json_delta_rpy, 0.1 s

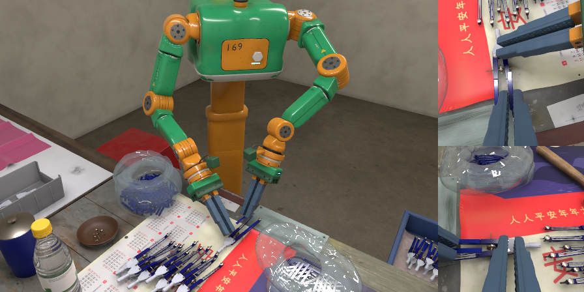R 468 -109 785, 73 36 -58, 47 -88 3, 7. L 423 -49 792, 30 -40 -87, -81 -58 -1, 5. Camera 1067 -247 1412, -83 16 -53, 18 98 1

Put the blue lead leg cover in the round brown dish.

{"right": {"position": {"x": -13.3, "y": 1.2, "z": 4.2}, "rotation": {"roll": -1.7, "pitch": 1.3, "yaw": 5.9}, "grip": 0.23}, "left": {"position": {"x": -5.4, "y": 1.4, "z": 4.1}, "rotation": {"roll": 0.0, "pitch": 0.1, "yaw": -5.8}, "grip": 0.06}}
